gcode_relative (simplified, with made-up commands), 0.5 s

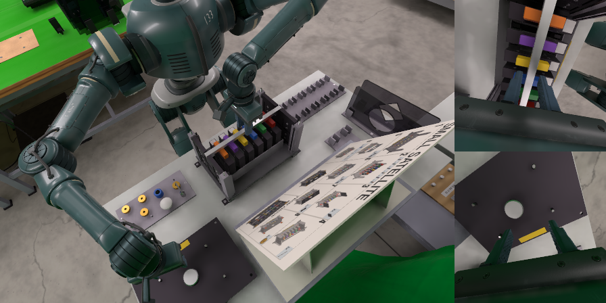R 544 -387 112, 0 0 -100, -27 -96 0, 62. L 358 -8 182, 0 0 -100, -100 0 0, 27. Base. Camera 731 -255 763, -49 23 -84, 57 81 -11

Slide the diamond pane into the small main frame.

T2 G91 G1 X29.6 Y66.8 Z28.9 A-0.1 B-0.1 C13.9 S27.4
